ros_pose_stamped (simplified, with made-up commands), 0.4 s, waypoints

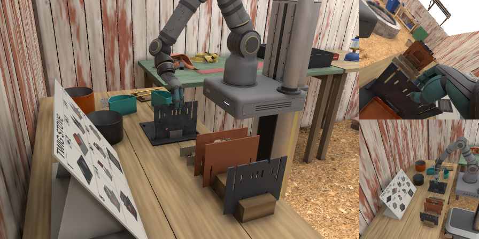R 376 117 128, -2 18 -98, 0 98 18, 17, tips 13 24 104, 18 54 106, 3 54 106. Base. Camera 717 997 497, -34 -85 -41, -93 36 3
pose: {position: {x: 0.3760, y: 0.1173, z: 0.1275}, orientation: {x: 0.001, y: -0.996, z: -0.088, w: 0.009}}
gripper: {position: 0.0169}
thumb: {thumb_x: 0.0126, thumb_y: 0.0243, thumb_z: 0.1042}
index: {index_x: 0.0175, index_y: 0.0537, index_z: 0.1056}
middle: {middle_x: 0.0030, middle_y: 0.0541, middle_z: 0.1055}
base: {forward: 0.0000, left: 0.0000, turn_left: 0.000}

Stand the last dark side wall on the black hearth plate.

pose: {position: {x: 0.3752, y: 0.1168, z: 0.1710}, orientation: {x: 0.001, y: -0.996, z: -0.088, w: 0.009}}
gripper: {position: 0.0167}
thumb: {thumb_x: 0.0126, thumb_y: 0.0243, thumb_z: 0.1043}
index: {index_x: 0.0175, index_y: 0.0542, index_z: 0.1051}
middle: {middle_x: 0.0030, middle_y: 0.0547, middle_z: 0.1049}
base: {forward: 0.0000, left: -0.0001, turn_left: 0.000}
